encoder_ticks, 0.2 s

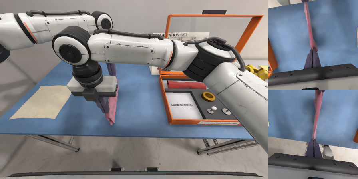R joints 94 -8 -81 88 93 -98 98, 339 119 135, 0 0 -100, -2 -100 0, 2. L joints 106 21 -103 74 106 -87 -131, 543 116 134, 0 0 -100, 2 100 0, 2. Torso joints 343. Base. Head 0 48. Camera 149 0 471, 67 0 -74, 0 -100 0
3113,1956,1122,3051,3109,932,3159,2,3249,2288,872,2885,3255,1058,563,2,343,0,0,2048,2047,2593

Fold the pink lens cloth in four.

3104,1971,1116,3070,3103,937,3162,0,3241,2276,872,2879,3250,1064,569,4,343,0,0,2048,2047,2593
